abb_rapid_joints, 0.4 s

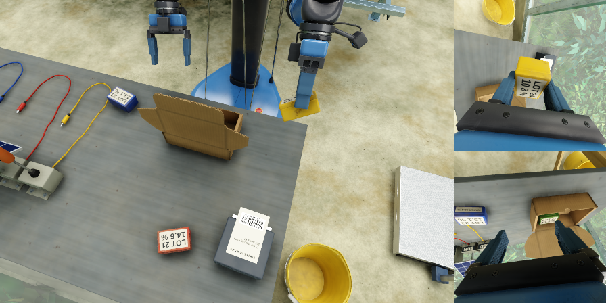R joints -17 -9 130 0 -81 7, 470 -97 951, 61 18 -77, -20 98 7, 90. L joints 8 16 122 0 -99 -97, 586 290 1060, 63 10 -77, 78 0 63, 54. Torso joints 694. Base. Camera 985 244 1537, -42 -14 -90, -30 95 0
T_ROB_R: MoveAbsJ [-17.0,-9.1,129.5,-0.2,-81.5,7.0], vmax, fine, tool0;
T_ROB_R: g_MoveTo 90.4;
T_ROB_L: MoveAbsJ [8.4,16.0,122.0,-0.2,-98.7,-96.6], vmax, fine, tool0;
T_ROB_L: g_MoveTo 53.6;
Set_torso [693.7];
Set_base [0.0,0.0,0.0];

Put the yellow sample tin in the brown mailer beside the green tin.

T_ROB_R: MoveAbsJ [-16.9,-9.5,130.0,0.0,-81.4,6.8], vmax, fine, tool0;
T_ROB_L: MoveAbsJ [8.2,15.8,122.6,-0.4,-99.2,-96.5], vmax, fine, tool0;
T_ROB_L: g_MoveTo 43.8;
Set_base [3.5,1.4,0.0];
